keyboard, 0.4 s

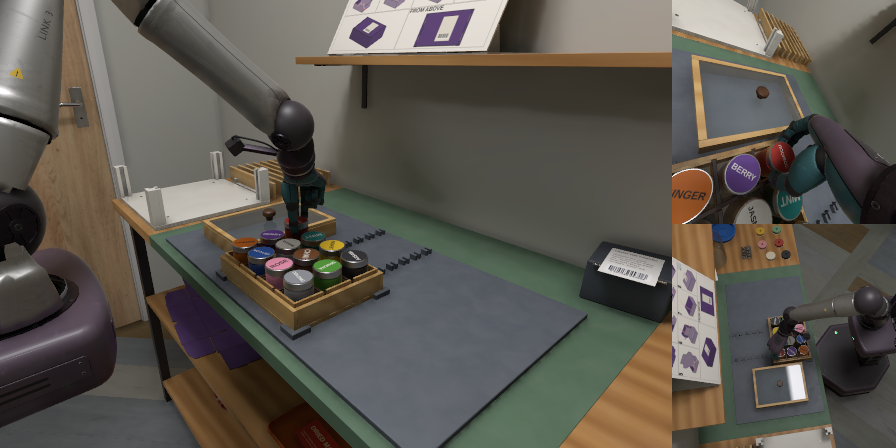R -79 304 774, -1 100 -1, 9 1 100, 41, tips 15 17 124, 24 73 126, 7 72 125, -10 43 56, -22 42 51. Base. Camera 394, 0 37 93, 100 1 0

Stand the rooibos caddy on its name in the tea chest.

> f8 x15
